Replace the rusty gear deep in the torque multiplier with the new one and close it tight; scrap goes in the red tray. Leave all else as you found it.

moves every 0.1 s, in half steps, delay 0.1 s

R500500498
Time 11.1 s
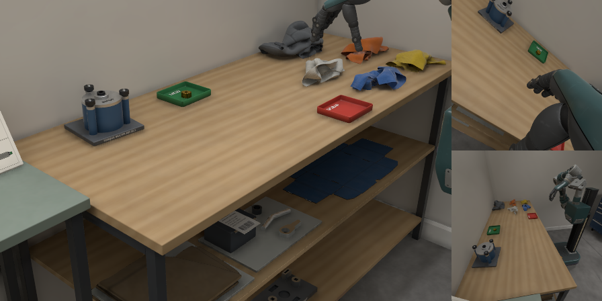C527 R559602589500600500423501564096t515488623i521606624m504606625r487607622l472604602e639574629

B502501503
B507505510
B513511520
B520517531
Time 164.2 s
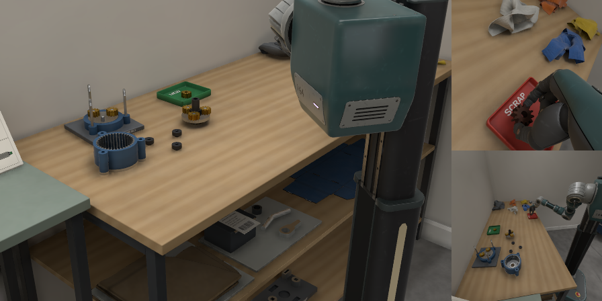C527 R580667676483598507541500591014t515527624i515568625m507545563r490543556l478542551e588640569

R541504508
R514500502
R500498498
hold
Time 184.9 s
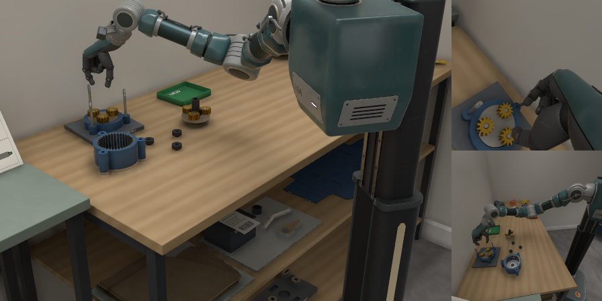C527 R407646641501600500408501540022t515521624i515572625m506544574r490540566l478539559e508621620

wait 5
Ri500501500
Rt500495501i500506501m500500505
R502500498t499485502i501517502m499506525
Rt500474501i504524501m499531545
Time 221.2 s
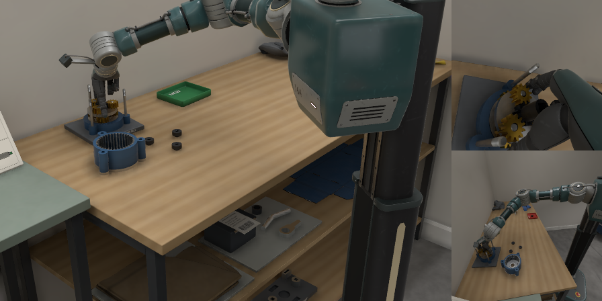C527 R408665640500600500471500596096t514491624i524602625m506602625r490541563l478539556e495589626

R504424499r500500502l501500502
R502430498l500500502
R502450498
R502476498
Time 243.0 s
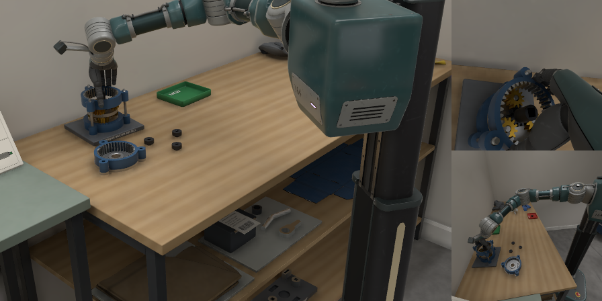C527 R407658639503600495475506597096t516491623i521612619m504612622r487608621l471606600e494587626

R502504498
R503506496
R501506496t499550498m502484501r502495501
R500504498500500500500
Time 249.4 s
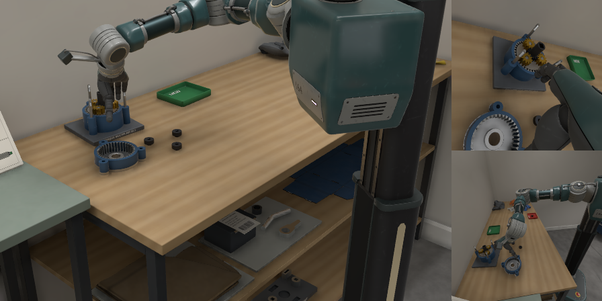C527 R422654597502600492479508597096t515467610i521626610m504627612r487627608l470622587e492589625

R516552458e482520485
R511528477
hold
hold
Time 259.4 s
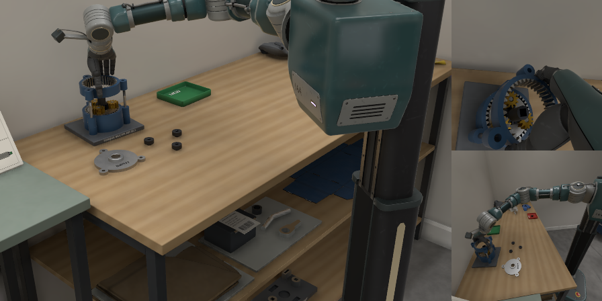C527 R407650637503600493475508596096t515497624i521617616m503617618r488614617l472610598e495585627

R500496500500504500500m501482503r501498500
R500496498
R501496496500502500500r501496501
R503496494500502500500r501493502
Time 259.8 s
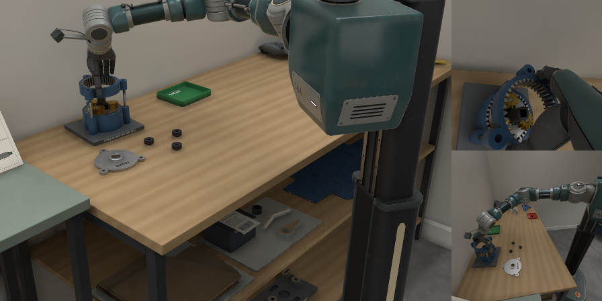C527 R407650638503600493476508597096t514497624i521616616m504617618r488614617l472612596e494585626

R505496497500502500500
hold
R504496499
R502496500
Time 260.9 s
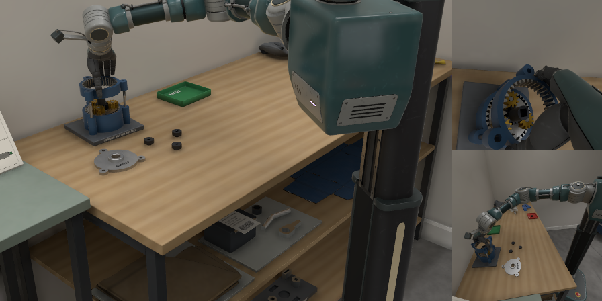C527 R407651638504600492477508597096t515497624i521616616m503617618r488613617l472612596e494585626

R503498496
R503504496
R500506498
R500506498
R503506496
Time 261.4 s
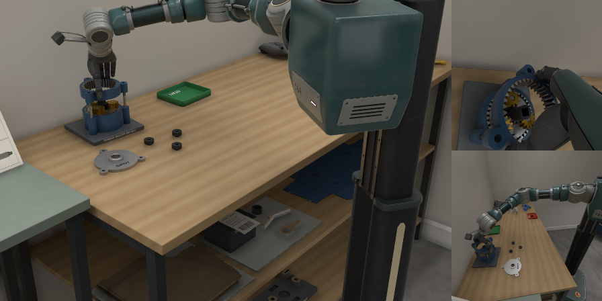C527 R407652638503600492477508597096t515497624i521616616m503617618r488613617l472612596e494586626

R503506496
R500506498
R500506498
R503506496
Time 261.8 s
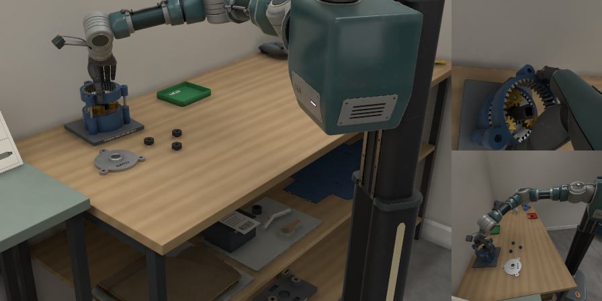C527 R407654638504600492477508597096t515497624i521616616m503617618r488613617l472612596e494586626

R501506496
R501506496502498500500r500494502
R501506496
R501506496
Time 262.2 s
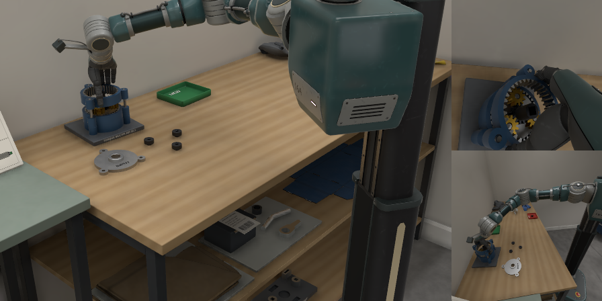C527 R407657638503600493476508597096t515497624i520616616m503617618r488613617l472612596e493587626

R500506498
R500506498
R501506496
R501506496
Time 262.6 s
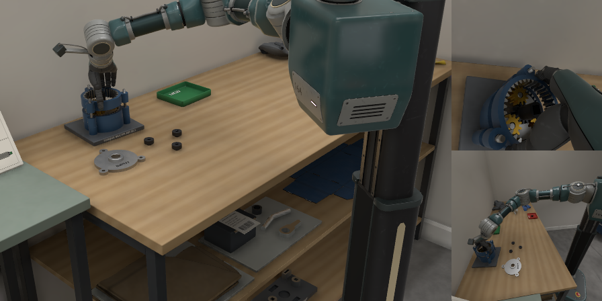C527 R407660638503600493476508597096t515497624i520616616m503617618r487613617l472612596e493588625

R500506498
R500506498
R502506498
R500506498
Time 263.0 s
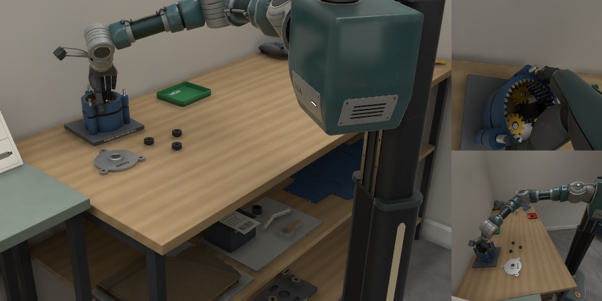C527 R407662638503600493476508597096t515497624i520616616m503617618r487613617l472612596e492589625

R500504498
hold
hold
R502494498
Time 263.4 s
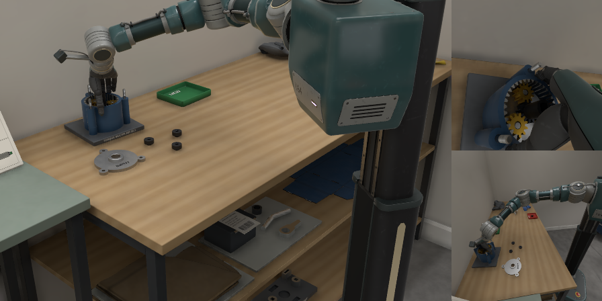C527 R407664638503600493476508597096t515497624i520616616m503617618r487613617l472612596e492589625

hold
Rt501550493m502482503
hold
R502498498500500500500t500536498i500481506m502488502r501496502
Rt500511501i500495502m500496501r500499500
Rt500499500i500501500m500501500r500501500
Rt500499500i500502499m500502499r500502499l500502499
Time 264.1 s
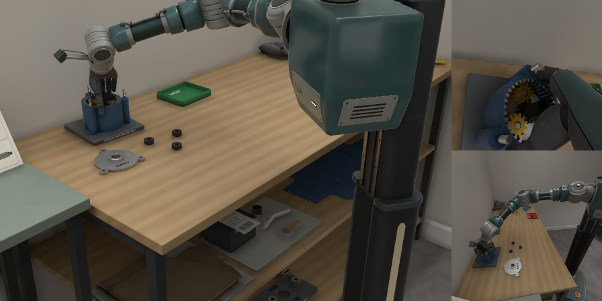C527 R407664638503600493477508597096t514496623i520617616m503617618r487613617l472612596e492589625

Rt500499500i500502498m500502498r500502498l500503498
Rt500499501i500502498m500502498r500503498l500503497
Rt501494500i500506495m500506495r500507495l500505495
Rt501486495i500508494m501511491r500511492
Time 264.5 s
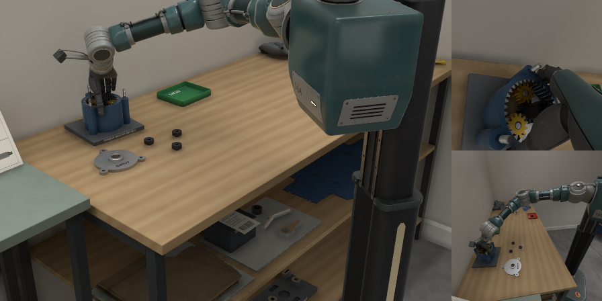C527 R407663638503600493476508597096t514493623i520619614m503620616r487616616l472615594e492589625

Rt501481491i501508495m501509493r501511492l498509490
Rt499480487r501509493
Rl498506493
Rt500493494i500501499
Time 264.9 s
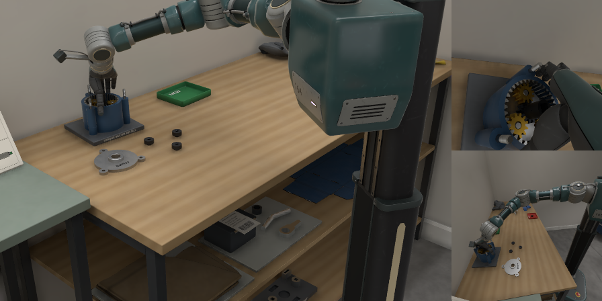C527 R407664638503600493476508597096t515474616i521628608m504630609r488628607l471620589e492589625

R502496498r500500501l500502498
R502484498r500498502l500500499
R503466496m500499501r500497503
R503444496m500498502
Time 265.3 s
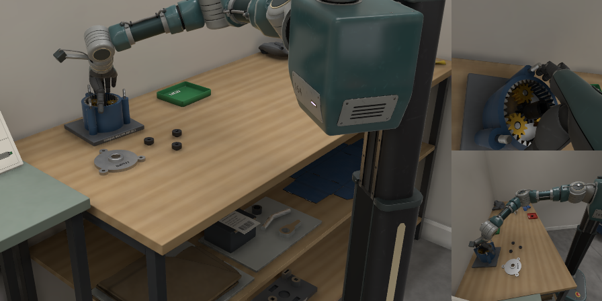C527 R407663638503600493476508597096t515467610i521629607m504630608r488630606l470622587e492589625

R502432498m500497503l500499501
R502434498
R503446496i500499502
R502468498i500498503
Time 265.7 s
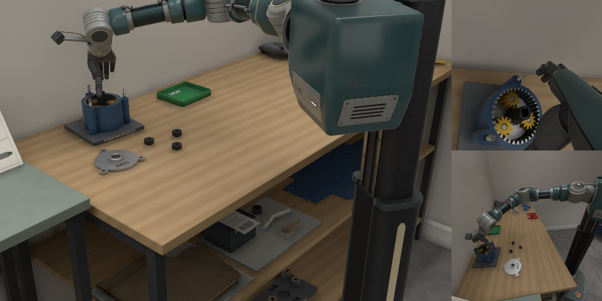C527 R407650637503600493476508597096t515467610i521629607m504627611r488627608l470621587e494586626

R502488498i500497503
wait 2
Ri500499501
Rt500502502i499496503m500490503r500497501l500500501
Rt500508507i497490508m500458504r499478507l500493506
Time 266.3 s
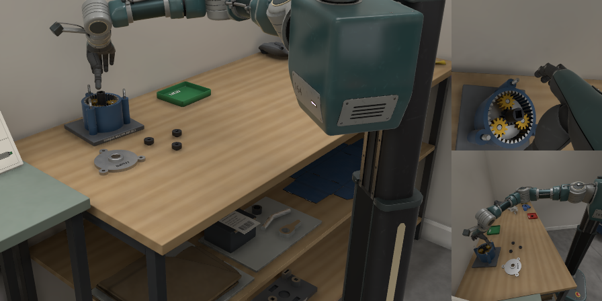C527 R407646637503600493476508597096t515467610i521626610m504627612r488627608l470621588e495585627

Rt500515510i495484511m501429484r500432497l504457518
Rt502517510i496483510m502433465r501421470l507425498
Rt503513507m503461461r503443453l507430467
Ri499494503r502478462l509463455
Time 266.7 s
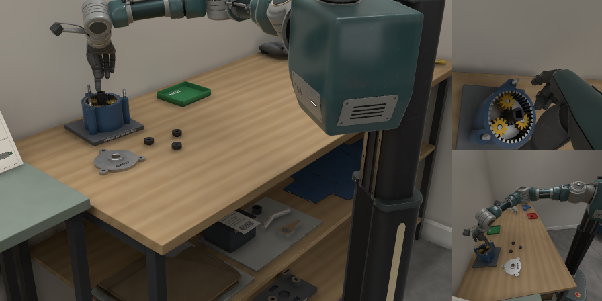C527 R407646637503600493476508597089t516480619i516611621m504557599r488562605l470575605e495585627

Rt498503501l503492472
Rm500499497l500500491
R505498493t497503501i499491502r500500498l500501497
R512498473t499508502i500489502
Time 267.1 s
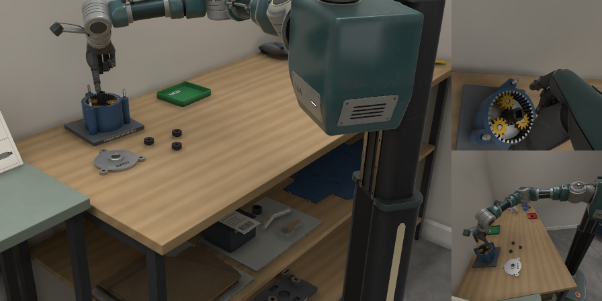C527 R407646637503600493476508597072t516488623i515606624m506544575r490540568l479539561e495585627

R521498450502500502500t500514501i500489501l500500499
R530498429504502503500t500514499i500489494
R536498416t500510496i500489490
R537504410502502500500t500509491i501489484
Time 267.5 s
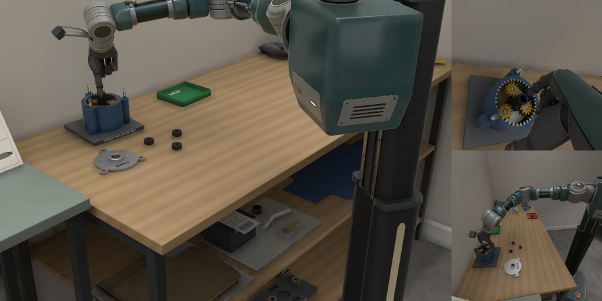C527 R410646628502600494477506597051t515501624i515591625m506544574r490540566l478539560e496584627

R535512408502502500500t500511484i500496492
R535528412504502501500t500507488i500497493
R531544420t500511498i501490498m500500499r500500498l501500499
R528558427502500500500t500501498i500498497m500499500r500500499l501500500
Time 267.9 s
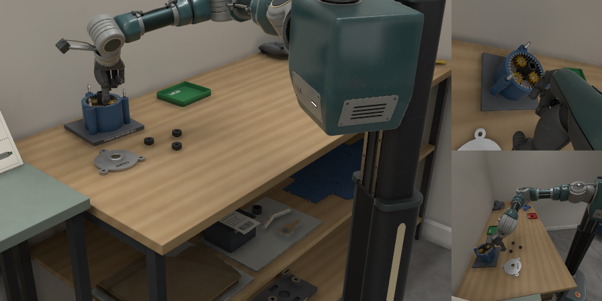C527 R418649609501600497478504597033t516514610i515580611m506544574r490540566l478539560e495586627

R527566435504502501500t500508498i501493499m500500499l500500499e474526482
R524572443504502501500t500497496i500504499m500500501r500500501l500500501
R519570450
R515564468502500502500
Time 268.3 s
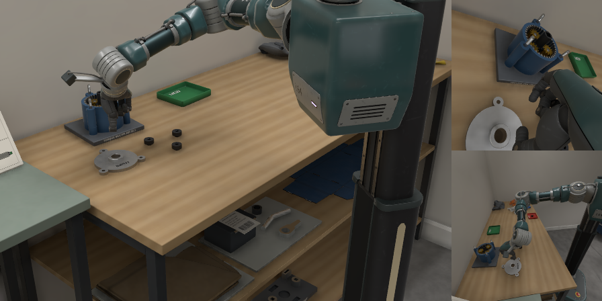C527 R423663595500600499479501598024t516520608i516574608m506544574r490540566l479539559e490592623

R508550485
R505526495
hold
hold
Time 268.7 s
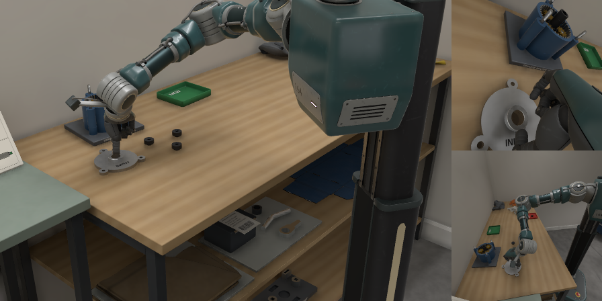C527 R425674591500600500479500598030t516515607i516578608m506544575r490540566l479539560e487598620

hold
R502500498500502500500
R502506498
R502508498
R503508496
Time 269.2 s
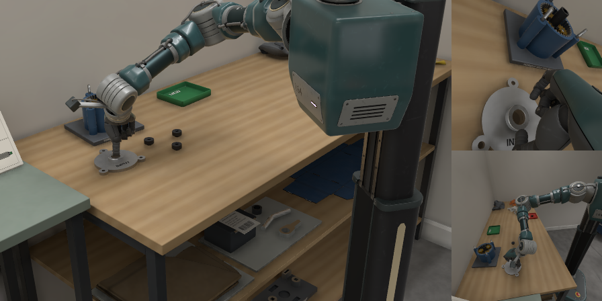C527 R425675591500600500480500598031t516515607i516578608m506544575r490540566l479539560e487598620

R503508496
R502510498
R502508498500502500500
R502508498
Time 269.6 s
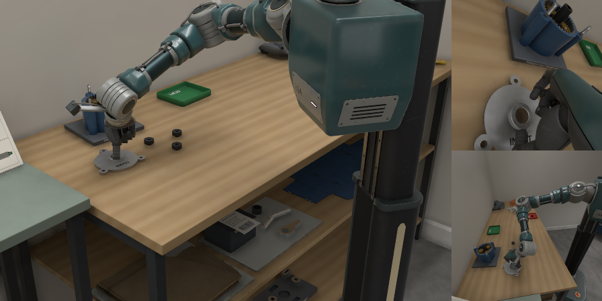C527 R425677590500600500480500598031t516515607i516578608m506544575r490540566l479539560e487599619

R502508498
R504508499
R504508499
R502510498
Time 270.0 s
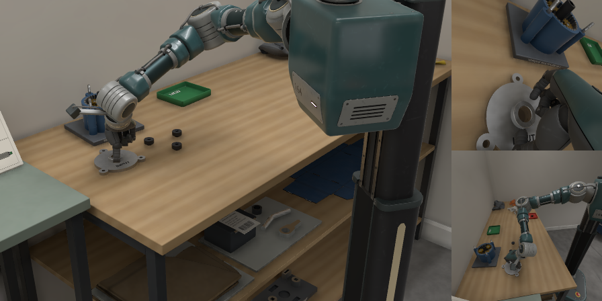C527 R425679590500600500481500598031t516515607i516578608m506544575r490540566l479539560e486600618

R502510498
R502508498
R502506498
R502506498
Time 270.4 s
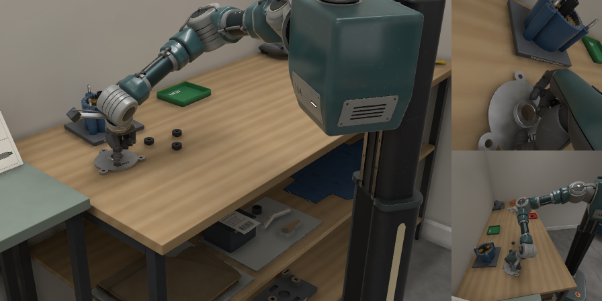C527 R425681590500600499481500598031t516515607i516578608m506544575r490540566l479539560e486601618

R502506500
R502506500
R502498498i499501500
hold
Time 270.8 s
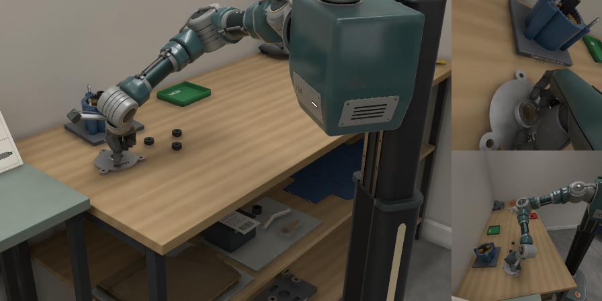C527 R425682590500600499481501598031t516515607i516578608m506544575r490540566l479539560e486601618

hold
hold
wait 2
Rt501505499i501495500
R502500500
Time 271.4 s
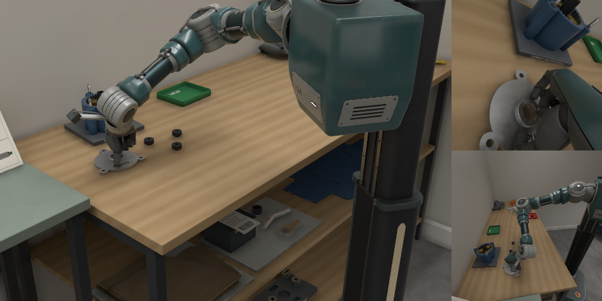C527 R425682590500600499481500598031t516515607i516579608m506544575r490540566l479539560e486601618

hold
Rt500504500i500495500
R502500498t500503500i500495500
Ri500499500
Rt500500499i500498499m500500499l500500499
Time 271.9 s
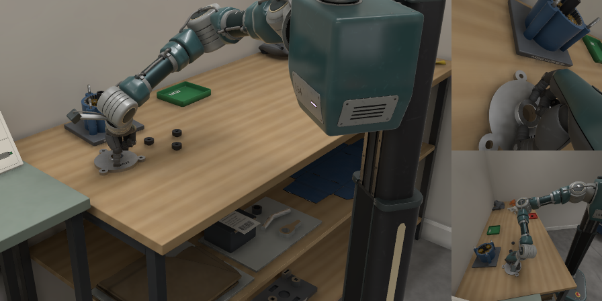C527 R425682591500600500481500598021t516521607i517572608m506544575r490540566l479539560e486601618

Rt500506498i501492497m500500497r500500498l500500498
Rt501512497i502486495r500500497l501500497
R502500498t501514496i502485494m500500497r500500497
Rt502515496i503484494m500500497r500500497l501501497
R502502498m500500497r500500497
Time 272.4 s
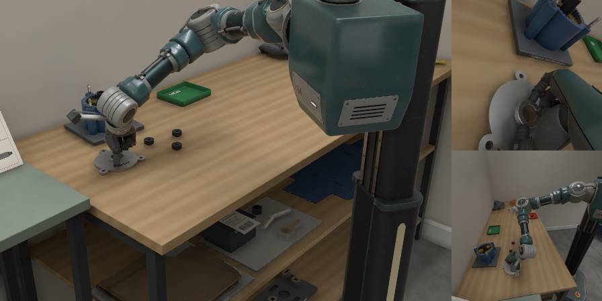C527 R425682590500600499481501598020t516522606i517571607m506544571r490540563l479539557e486602618

Rt502515495m500500497r500500497l500500498
Rm500500497r500500497l500500498
R500500498
Rm500500497r500501497l500501498
hold
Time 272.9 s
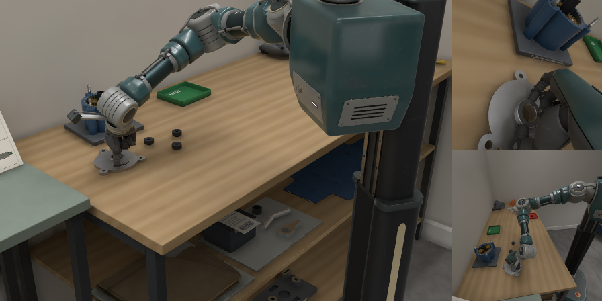C527 R425682590500600499481501598020t517522606i517571608m506544567r490540559l479540554e486602618

Rm500500497l500501498
hold
Rm500501498r500501499l500501499
hold
hold
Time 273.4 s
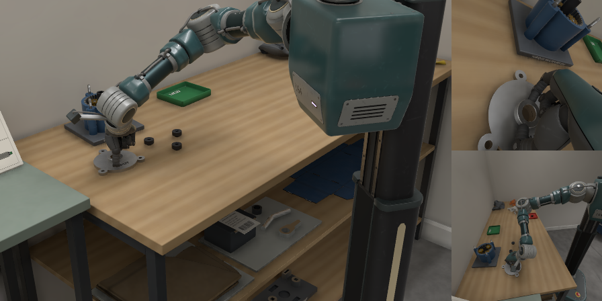C527 R425682590500600499481501598021t517522606i517571608m506544563r490541557l478541551e486602618

R502472500r499501499
R501442506
R496414518500498500500
R494402529
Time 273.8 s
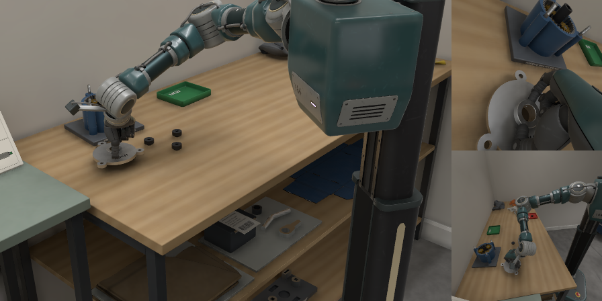C527 R425675591500600499481501598021t517522607i517571608m506545563r490542556l478542551e487599619

R489398539
R487404547500498500500
R482418558
R478436572500498502500
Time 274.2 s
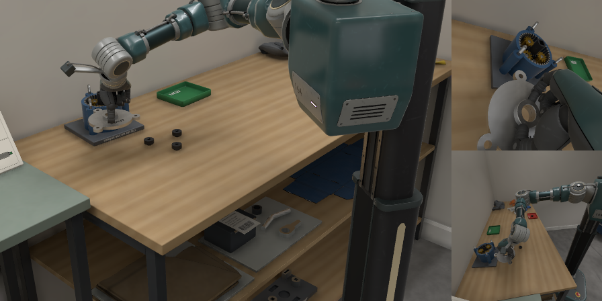C527 R422654601500600499479501598021t517522607i517571608m506545563r490542556l478542551e492590624

R472458585500498502500
R471474595500498500500
R468484599500498500500
R468488599
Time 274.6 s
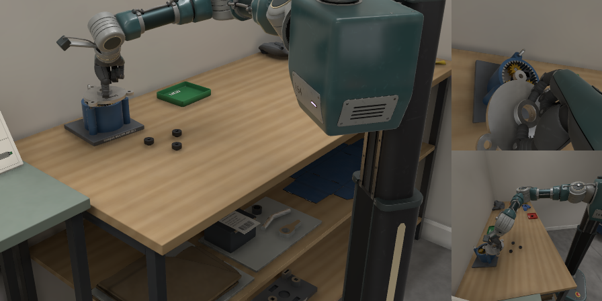C527 R415647620500600499477501597021t517522607i517571608m506545563r490542556l478542551e497585628

R471494589502498502500
R475504575
R485518550
R493526523
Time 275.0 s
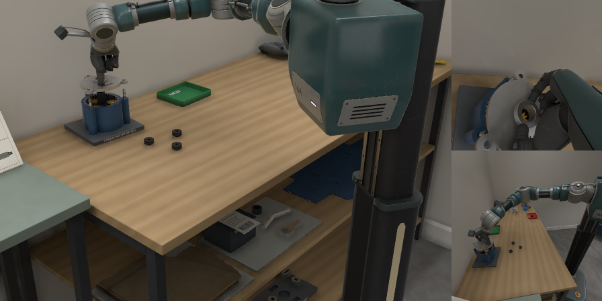C527 R408647638500600499477501597021t517522607i517571608m506545563r490542556l478542551e497584628

R499518506
hold
hold
hold
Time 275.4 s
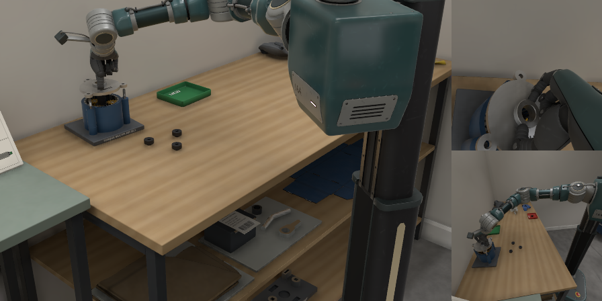C527 R408650640499600499476501597021t517522607i517571608m506545563r490542556l478542551e496586627

R502498498
R502500498500498500500
R504504499
R506504499
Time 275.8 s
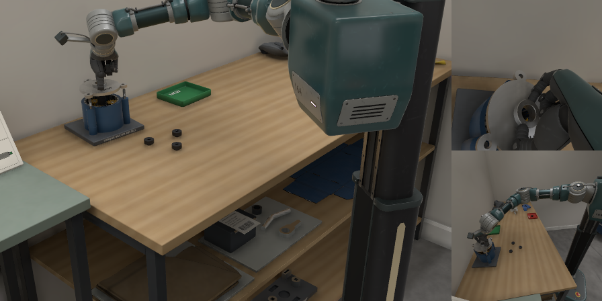C527 R407651640500600499476501597021t517522607i517571608m506545563r490542556l478542551e496586627

R504502499
R502502498
R502506498
R502506498
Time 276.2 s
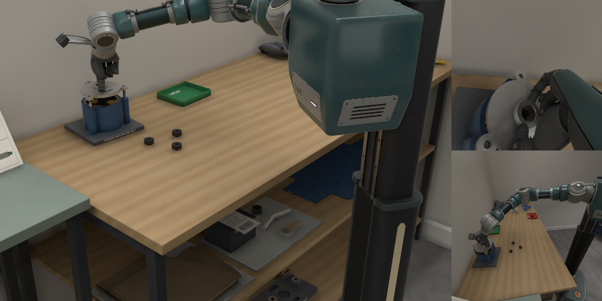C527 R408652640500600499476501597021t517522607i517571608m506545563r490542556l478542551e496586627

R502506498
R504506499
R502496498
R502496498
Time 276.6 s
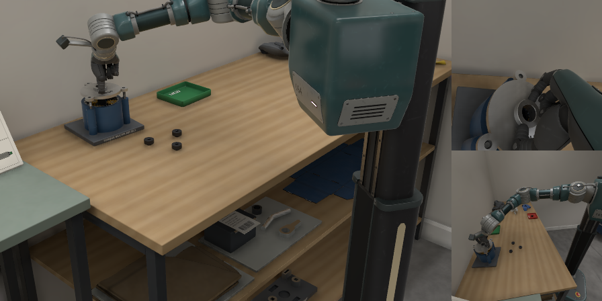C527 R408653640499600499475500597021t517522606i517571608m506545563r490542556l478542551e496586627

hold
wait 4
R504500499
R504504499
R502496498
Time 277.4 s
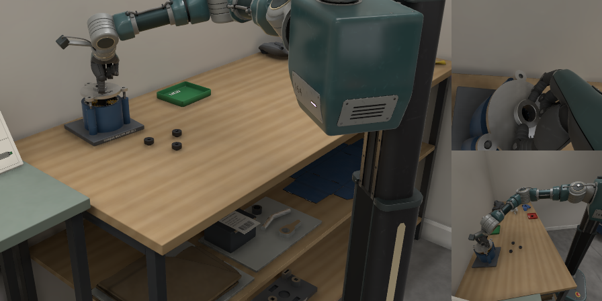C527 R408653640499600499475501597021t517522607i517571608m506545563r490542556l478542551e496586627

R502496498
hold
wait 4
R504500499
R504504499
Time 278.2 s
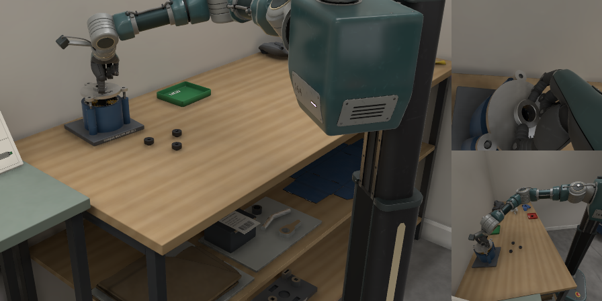C527 R408653640500600499476501597021t517522607i517571608m506545563r490542556l478542551e496586627

R502508498
R502496498
hold
hold
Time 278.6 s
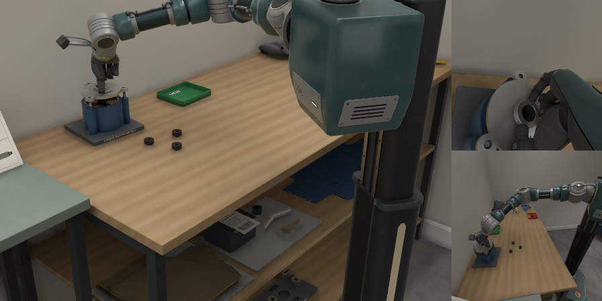C527 R408653640500600499476501597021t517522607i517571608m506545563r490542556l478542551e496586627

hold
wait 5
R505498497500498500500
R504498499
hold
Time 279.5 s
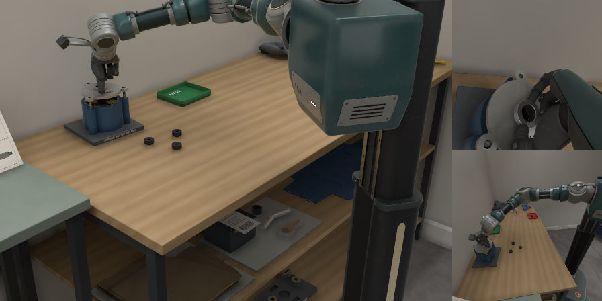C527 R408653640500600499475501597021t517522607i517571608m506545563r490542556l478542551e496586627

R502498500
R502498500500502500500
R500498500
R500498498
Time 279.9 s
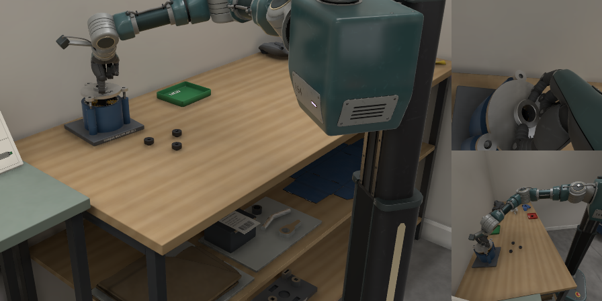C527 R408653641500600499475501597021t517522607i517571608m506545563r490542556l478542551e496586627

R501498496500502500500
R503498494
R505500497
R506498499
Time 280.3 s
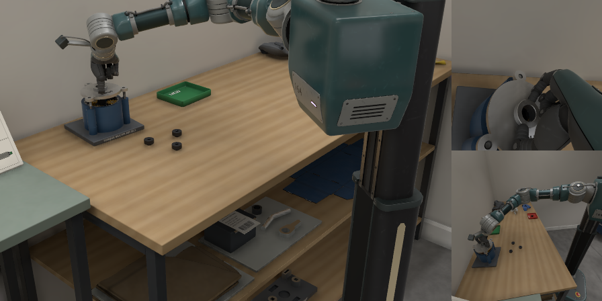C527 R408654640500600499476501597021t517522607i518571608m506545563r490542556l478542551e496587627

R504496501
hold
R502496500
hold
R502498498
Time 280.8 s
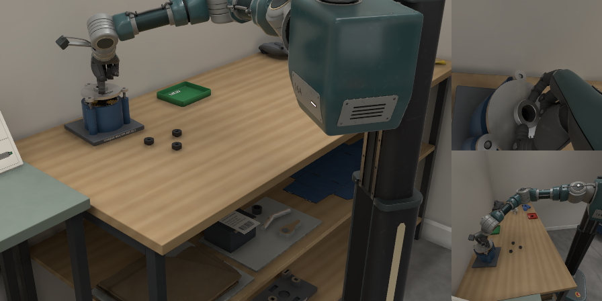C527 R408654640500600499476501597021t517522607i518571608m506545563r490542556l478542551e496587627

hold
hold
hold
R503498496
R503502496500498502500
